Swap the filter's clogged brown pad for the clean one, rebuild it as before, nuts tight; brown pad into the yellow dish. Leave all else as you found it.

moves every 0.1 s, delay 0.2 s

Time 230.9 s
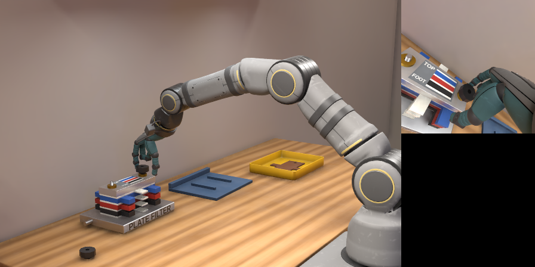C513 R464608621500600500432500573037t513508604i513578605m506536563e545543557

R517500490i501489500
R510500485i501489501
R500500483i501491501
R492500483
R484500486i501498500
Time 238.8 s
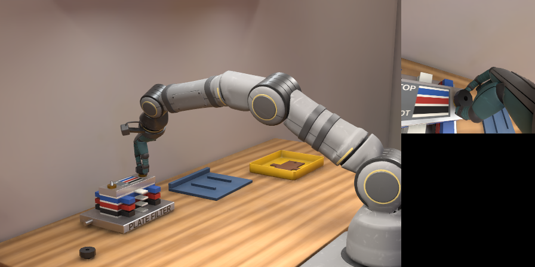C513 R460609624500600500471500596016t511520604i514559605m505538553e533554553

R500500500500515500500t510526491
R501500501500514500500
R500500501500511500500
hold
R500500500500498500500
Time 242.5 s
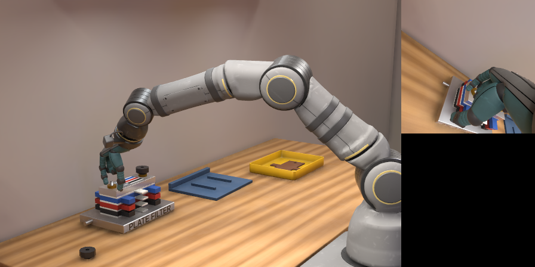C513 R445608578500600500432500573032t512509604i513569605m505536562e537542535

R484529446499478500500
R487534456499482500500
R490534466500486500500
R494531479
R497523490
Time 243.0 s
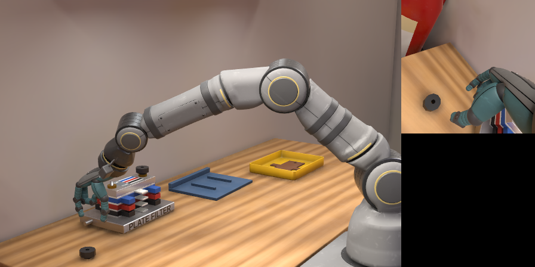C513 R438619555500600500412500548032t512509604i513569605m505536562e535545532

R499513497499498501500
hold
hold
R501500501500500500500
hold
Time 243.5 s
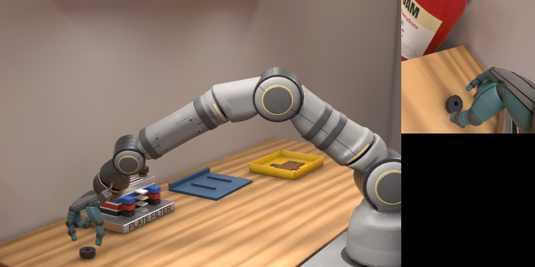C513 R437626551500600500410500543032t512509604i513569605m505536562e533547532

hold
R501503501500501500500t500501500i500499500
R502506500t500503500i500498500
R502512500500501500500t500507500i500493500m500500499
R502515500500501500500t500502500i500498500m500500501
R501516501t500507500i500493500m500500499
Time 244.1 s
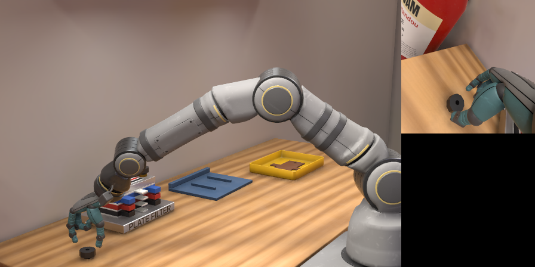C513 R437628551500600500410500544028t513511604i513567605m505536562e532548531

R501513501t500499500i500502500m500500501
R501508501i500502500
hold
hold
Rt500503500i500497500
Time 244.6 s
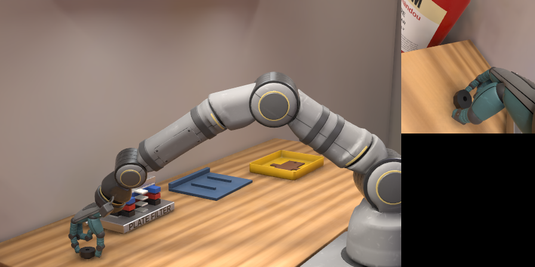C513 R438633551500600500410500544026t512513604i513566605m505536562e531550531

Rt500505500i500495500
Ri500495500
Rt500504500i500495500
Rt500504500i500495500
Ri500495500
Rt500501500i500498500
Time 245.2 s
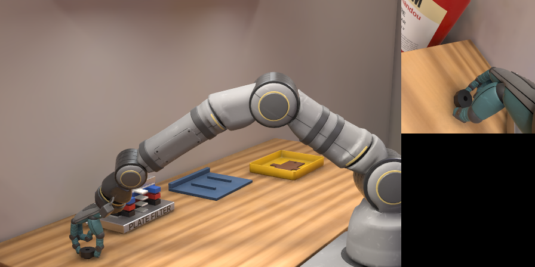C513 R438633551500600500410500544019t513517604i513561605m505536563e531550531

Rt501506499i501493498m500500499
Rt501511498i501489497m500500497
Rt501513497i501487496
Rt501514497i501487497m500500497
Rt501514497m500500497
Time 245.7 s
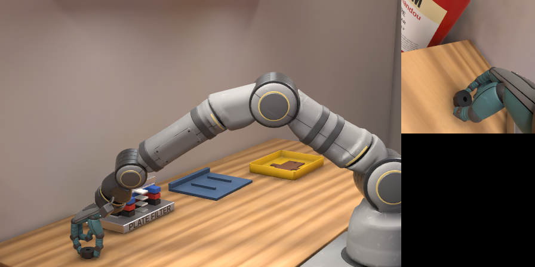C513 R438633551500600500410500544017t513518604i513558605m505536561e531550531

hold
Rm500500497
hold
hold
R501493501m500500498
R501486503500499500500
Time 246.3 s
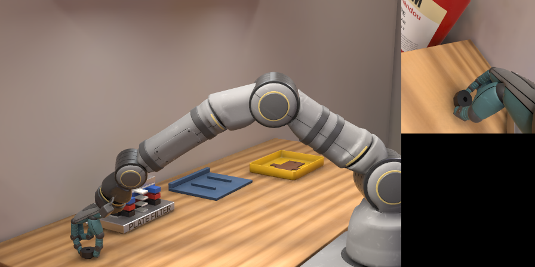C513 R438633551500600500410500544016t512518604i512558605m505536556e531550531

R502473510500497500500
R503463519500494500500m500501498
R504457531500490500500
R505456542500487500500
R506458552500484500500
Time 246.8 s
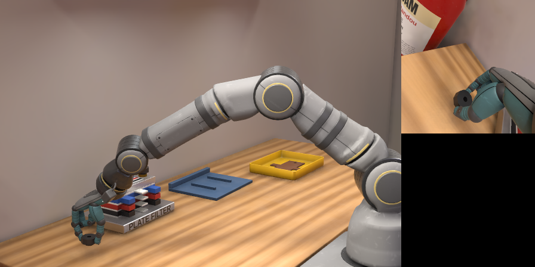C513 R438623556500600500408500539016t512518604i512558605m505537553e535545535

R507460558499482500500
R508462563499480500500
R509465565499479500500
R509469565500479501500
R508476563500480501500
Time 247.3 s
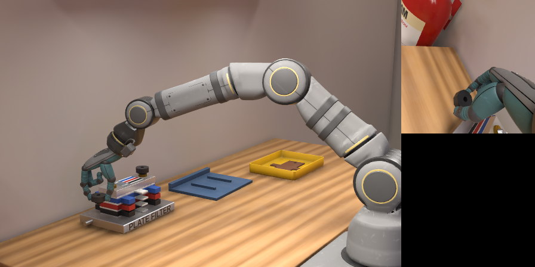C513 R441607578501600500401501516017t512518604i512558605m505537553e541546554

R507486554500483501500
R506498542500486500500
R504507526500491500500
R503512514
R501510506
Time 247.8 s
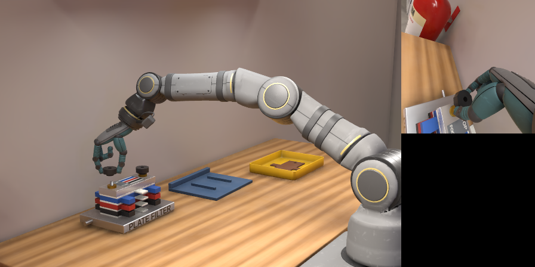C513 R444602598500600499400500493017t512518604i512558605m505537553e539559566

hold
hold
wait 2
R500500500
R500501500
R500503500499500499500
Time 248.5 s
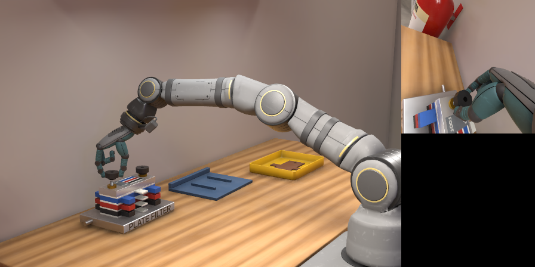C513 R444605600500600500400500492017t512518604i512558605m505537553e538560567

R500505500
R500506501
R500505501500500500500
R500504500
hold
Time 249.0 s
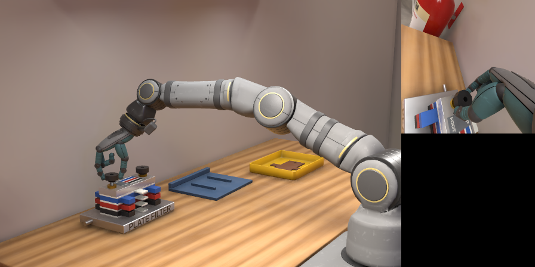C513 R444607600501600499400501492016t512519604i512558605m505537553e538562567

hold
hold
R501500501
R500501501500504500500
R500501500500521500500t500513497
R500502500501542499500
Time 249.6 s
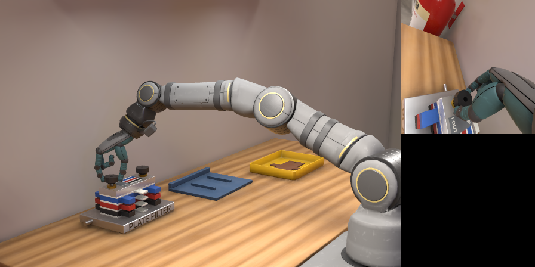C513 R444608600501600499400501492016t512519604i512558605m505537553e538562567

R501502500501559499500
R501501501501563500500t501510498i502491498
R501500502501548501500t502503500i501497500
Rt502499500i499500500
Rt502498500i499501500
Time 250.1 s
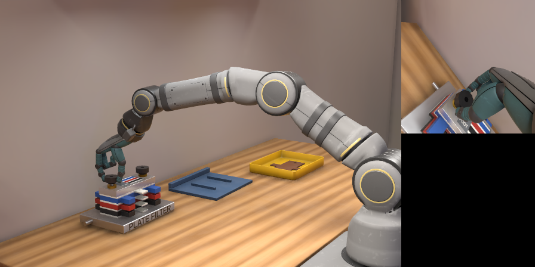C513 R444608600501600499417502556016t510519604i513559605m505537553e537550554

R500500500500503500500t501498500i499501500
Rt501497500i500502500
Rt501494500i501507500m500500501
Rt501491500i501510500m500499505
Rt501493500m500498506
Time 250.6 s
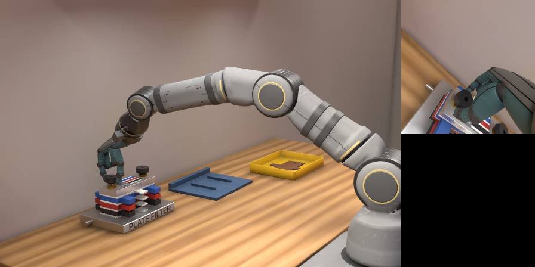C513 R444608600501600499423501563022t512515604i512562606m505537553e536550552

R501500501m500499506
Rm500500505
hold
R503499500
R515498498m500501501
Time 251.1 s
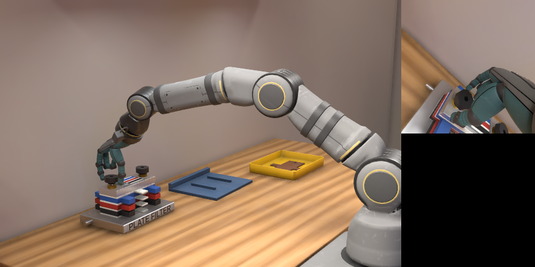C513 R444608600501600499423501563032t512508604i513570606m505536561e536550552

R528497496501500501500
R533496495
R530498494
R521499490i500495500
R513500487i500494500
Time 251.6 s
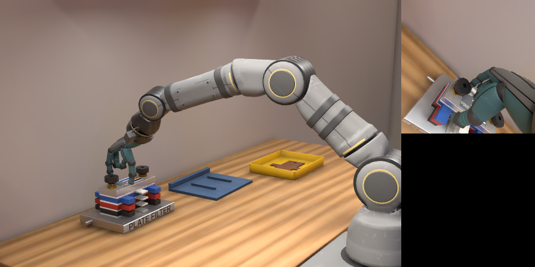C513 R452607599500600500423499563036t512508604i512576605m505537562e543541549

R503499483i501494500
R494500482i501495500
R486500484i501497500
R480501487i502500500
R477501493
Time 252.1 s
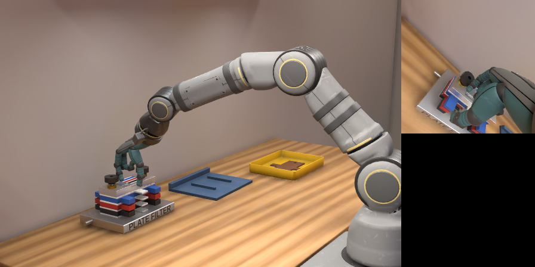C513 R454607593500600500423500564031t513508604i512565605m505537562e544538546

R477501500i501507501
R481501508i501510501
R488501514i500511500
R498501519i499510500
R506501520i499508499
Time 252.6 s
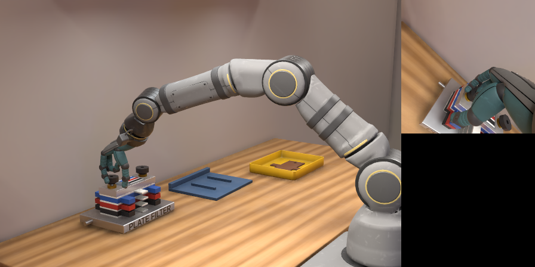C513 R446607592500600500422500563032t512508604i515568606m505537562e539544547

R514500519
R520500516i498502500
R523500508i498497500
R523500501i497493501
R519500494i498490501
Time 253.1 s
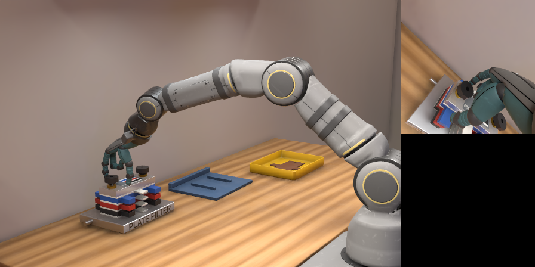C513 R451608598500600500422500563038t513508604i514581604m505537562e541542550

R513499488i499488501
R503499484i501489501
R495500483i501493500
R486500485
R481501488i501500500
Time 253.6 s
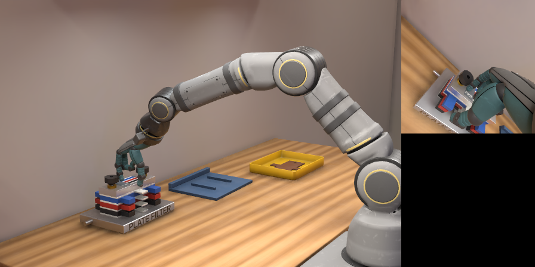C513 R455608594500600500423500563031t512508604i511567605m505537562e545538547

R477501494
R477501500i501507500
R482501508i501509500
R489501515i500511500
R498501519i500510500
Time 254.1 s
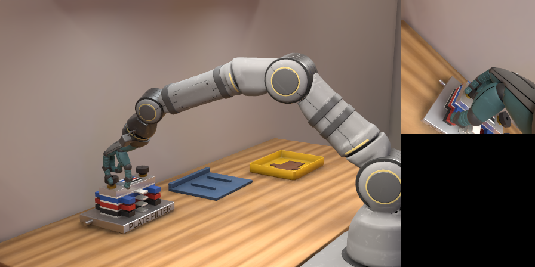C513 R447608591500600500423500563030t512508604i514564605m505537562e540543546

R506500520i499509500
R515500519i498507500
R521500516i498503500
R524500509i498498500
R523500502i498493500
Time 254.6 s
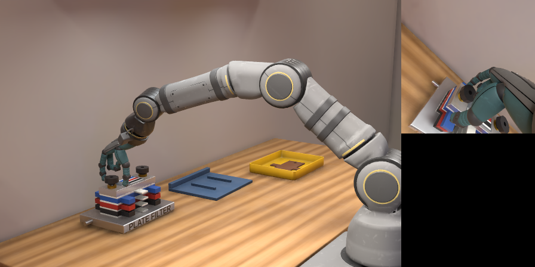C513 R449608597500600500422500563038t512508604i514580605m505537562e540544549

R519500494i498490501
R513500489i500489501
R504500484i501489501
R496500483i502491500
R493499487i502495500
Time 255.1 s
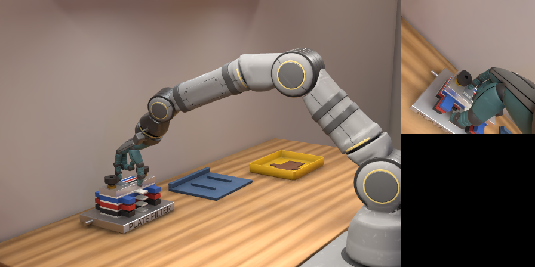C513 R456608596500600500423500564033t513508604i511571605m505537562e545539547

hold
Ri502501501
Ri501504501
Ri501505500
Ri501506500
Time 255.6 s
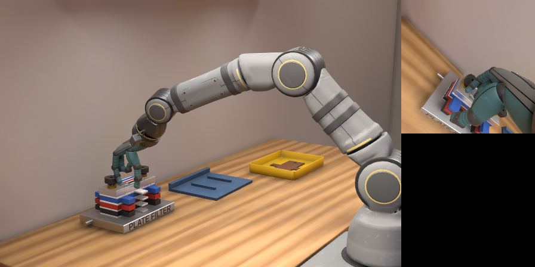C513 R454608592500600500423500564030t512508604i513565606m505537562e544538546

Ri501507500
Ri500508500
Ri500509500
R498501501i500509500
R492500499i500510500
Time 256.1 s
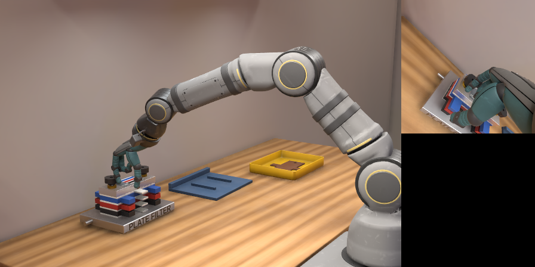C513 R454608592500600500423500563031t512508604i513566605m505537562e544538546

R484500497i500511499
R479500498i500512499
R477500503i500513499
R482501511i499514499
R489500516
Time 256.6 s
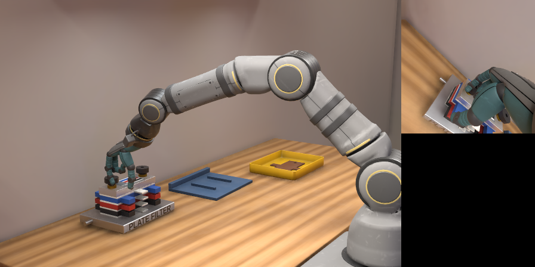C513 R449608590500600500422500563033t512508604i514569605m505537562e541542546

R499500519
R506500518i499496500
R514500516i500492501
R519500513i500492501
R522500507i500491501
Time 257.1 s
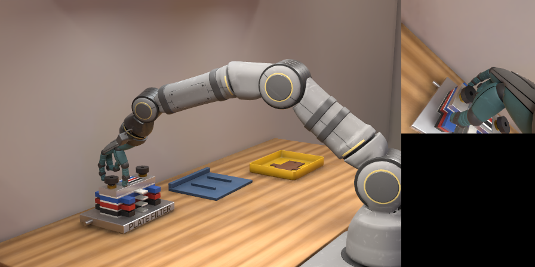C513 R447608597500600500423500563037t513508604i513578605m505537562e539545549

R523500501i499489501
R518500493i500488500
R513500487i501488500
R503500483
R495499482i501497500
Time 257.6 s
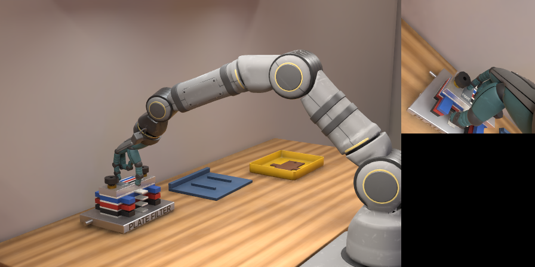C513 R455608597500600500423500563032t513508604i512568605m505537562e544539548

R487499485i500503500
R481500488i500505500
R478500494i500507500
R478501501i500510500
R482501509i500512500
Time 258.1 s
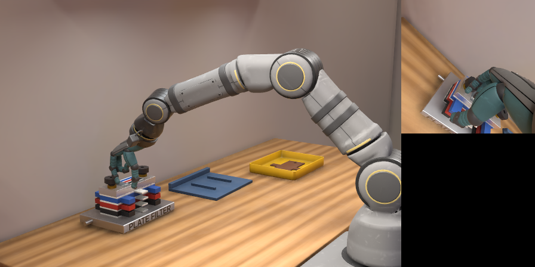C513 R451608591500600500423500563029t512508604i513563605m505537562e542540546

R489501515i500512500
R498501519i500510500
R507501520i499507500
R515500518
R520500515i498501500
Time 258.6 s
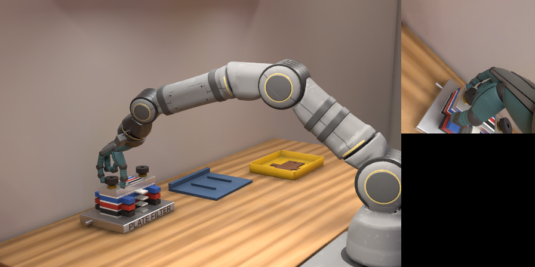C513 R446608595500600500422500563036t512508604i514576605m505537562e538545549

R523500509i498497500
R523500502i498493501
R519500494i499490501
R513500488i500488501
R504500484i501488501
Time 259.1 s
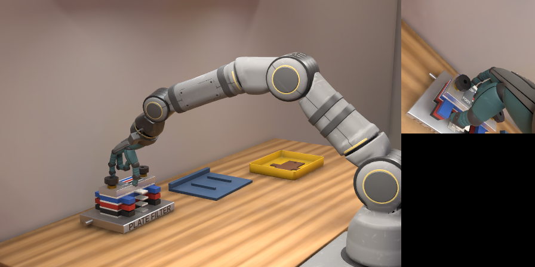C513 R454608598500600500423500563037t513508604i511579605m505537562e543540549

R496500483i501490500
R494500487i502493500
R495500492i502497500
Ri502501500
Ri502503500
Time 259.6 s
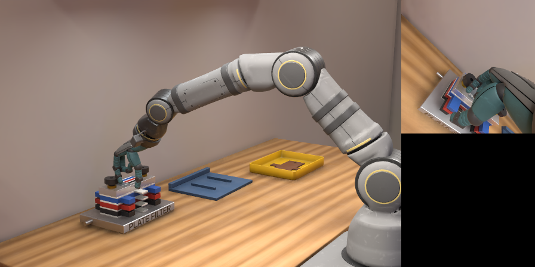C513 R454608592500600500423500564030t512508604i512564605m505537562e544539546

Ri501505500
Ri501506500
Ri501507500
Ri501508500
Ri500509500
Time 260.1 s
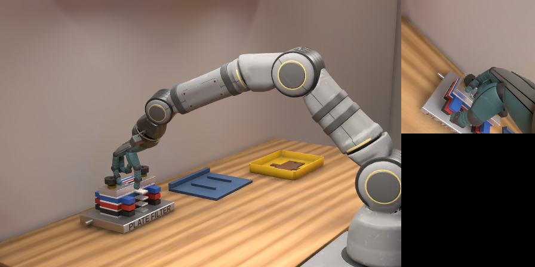C513 R454608592500600500423500563030t512508604i513565605m505537562e544539546

Ri500510500
Ri500511500
R496500500i500511500
R489500498i500512500
R482500497i500513500
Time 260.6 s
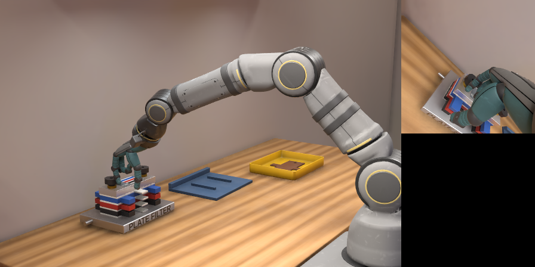C513 R454608592500600500423500563031t512508604i513566605m505537562e544539546

R478500500
R479501506i499515499
R485501513
R492500517
R501500518i498503499
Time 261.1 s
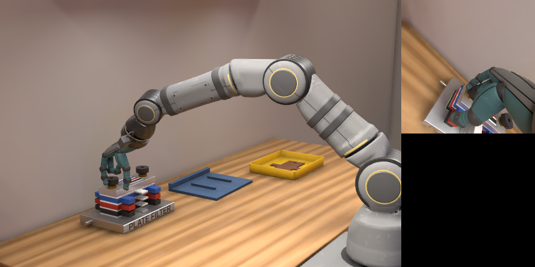C513 R447609591500600500422500563037t512508604i514577605m505537562e539544547

R508499517i499493500
R515500515i500491500
R520499511i500491500
R523500505i500491501
R522500498i500489501
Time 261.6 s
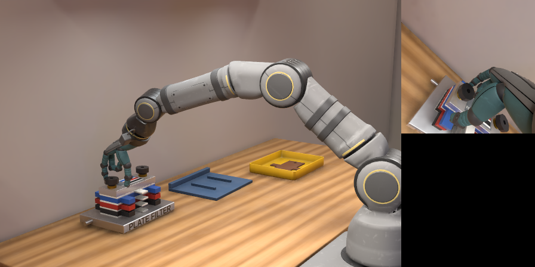C513 R449609598500600500422500563037t513508604i513578604m505537562e540544550

R517500491i501489501
R510499486i501489500
R501499482i502492500
R492500483
R485500485i501500500
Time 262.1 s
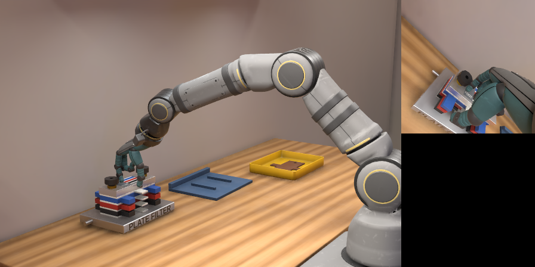C513 R455608595500600500423500563031t512508604i512565605m505537562e545539547

R480500490i500504500
R478500496i500508500
R477501500i500511501
R478501503i500513501
R483501509i499511500
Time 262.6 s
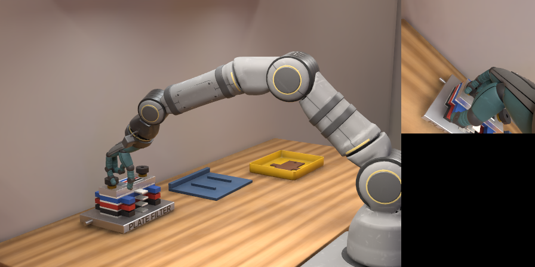C513 R448608590500600500423500563030t512508604i513564605m505537562e540542546

R491501523i499507499
R497502531500495500500t500504500i499498500
R501502527499481500500i500495500
R501501516500468500500t500504500i500494500
R501499506500458501500i500495500
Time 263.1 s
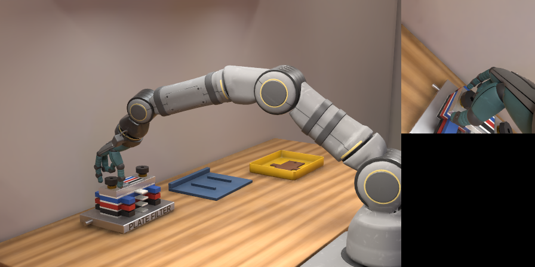C513 R444609598501600500419501559032t513510604i512572605m505537562e537549552

R500498502500455501500t500502500i500498500
R500499501500453501500t501510499i501490499m500500499
R501499501500459501500t500501500i500498500m500500501
R501499501499472501500t500498500
Rm500500501
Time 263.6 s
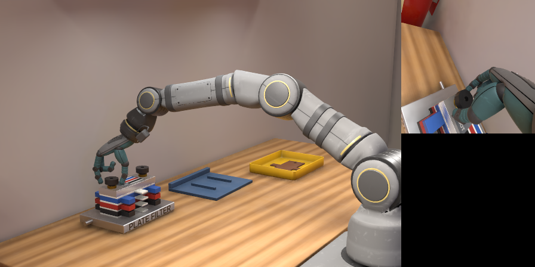C513 R444609600500600500400500503020t513517604i513563605m505537562e540557566

R501499500500495500500
Rt500504500i500495500
Rt500505500
Ri500495500
Rt500504500i501500500
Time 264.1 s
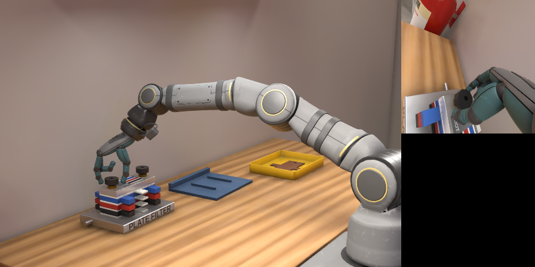C513 R444609600500600500400500491022t513515604i513563605m505537563e539560568

Rt500503500i500501500
Rt500503500
Ri500496500
Rt501512497i502485497m500500498
Rt502522494i503476493m500500497
Rt502525492i503474491
Rt503526491i503474491m500500497
Rm500500497
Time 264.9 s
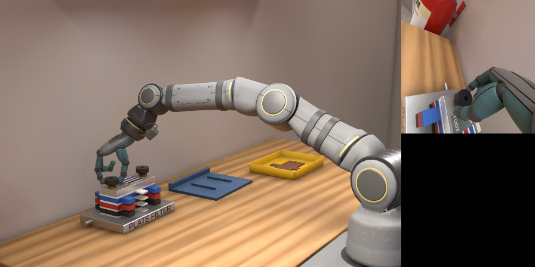C513 R444609600500600500400500491016t512520604i514560605m505537561e539560568

Rt504526491
Rm500500497
hold
hold
R500500500500513500500m500500498
R500500500500526500500
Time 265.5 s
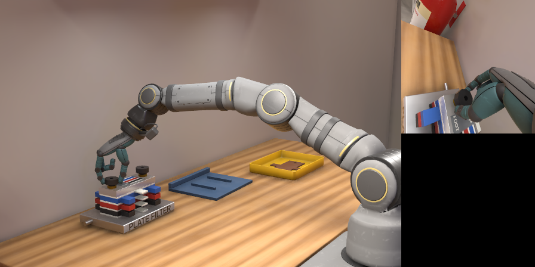C513 R444609600500600500400500491015t512521604i514560605m505537556e539560568

R500500500500536500500
R500500500500540500500t506526491m500501498
R500500501500541500500
R501500501500540500500
R501499501500533501500
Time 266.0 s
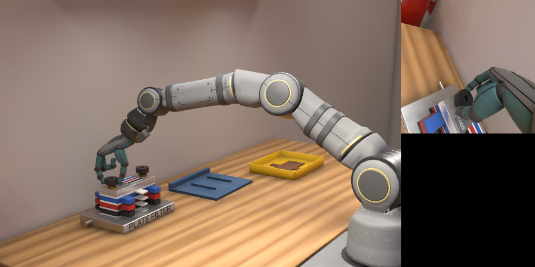C513 R444609600500600500404500528015t510521604i515560605m505538553e540551560

R500499501500525501500
R500499501500519500500t508526491
R500499501500515500500
R500500501500514500500
R500500501500514500500
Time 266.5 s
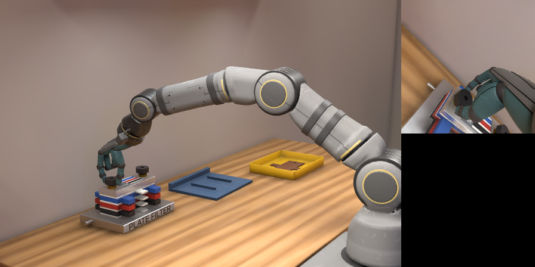C513 R444609600500600500423500563016t511520604i515560605m505538553e536549551

R500500501500514500500
R500500501500514500500
R501500501500514500500t508527490
R501499501500514500500
R502500502500515500500
